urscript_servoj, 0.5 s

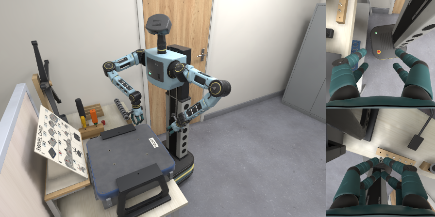R joints 81 13 -119 111 -112 65 7, 296 2 806, 1 1 -100, 16 -99 -1, 8, tips 18 -11 131, 19 14 131, -19 7 131, -19 -8 131. L joints 52 96 -124 133 82 -22 10, 132 226 781, -8 -55 -83, -99 14 0, 60, tips 19 38 131, 19 -38 131, -19 -38 131, -19 38 131. Torso joints 728. Base. Camera 836 1037 1635, -51 -68 -52, -79 61 -2
servoj([1.4200, 0.2184, -2.0695, 1.9400, -1.9472, 1.1377, 0.1170]) # right
rq_move(237) # right
set_thumb([0.018, -0.011, 0.131]) # right
set_index([0.019, 0.014, 0.131]) # right
set_middle([-0.019, 0.007, 0.131]) # right
set_ring([-0.019, -0.008, 0.131]) # right
servoj([0.9121, 1.6669, -2.1614, 2.3135, 1.4338, -0.3812, 0.1715]) # left
rq_move(119) # left
set_thumb([0.019, 0.038, 0.131]) # left
set_index([0.019, -0.038, 0.131]) # left
set_middle([-0.019, -0.038, 0.131]) # left
set_ring([-0.019, 0.038, 0.131]) # left
set_torso([0.728])
set_base([0.000, 0.000, 0.0000])

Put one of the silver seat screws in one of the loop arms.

servoj([1.5783, 0.1970, -1.8414, 1.7649, -1.6307, 1.2998, -0.1076]) # right
rq_move(244) # right
set_thumb([0.018, -0.009, 0.130]) # right
set_index([0.019, 0.012, 0.130]) # right
set_middle([-0.019, 0.006, 0.130]) # right
set_ring([-0.019, -0.007, 0.130]) # right
rq_move(118) # left
set_base([0.000, 0.000, -0.0001])
